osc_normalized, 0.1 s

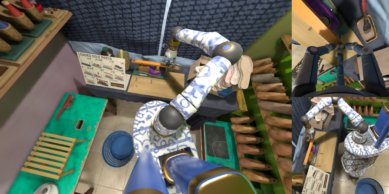R 523 -202 932, 0 1 -100, -11 -99 -1, 29, tips 0 -22 147, 19 11 146, -19 11 146. Base. Head -15 66. Camera -3 135 1570, 39 -10 -91, -26 -97 0

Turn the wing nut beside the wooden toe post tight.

[0.003, 0.000, 0.000, 0.000, 0.000, 0.000, 0.61, 0.000, 0.006, 0.002, -0.005, -0.008, 0.000, 0.000, 0.000, 0.000, 0.000, 0.000, 0.000, 0.000, 0.000]
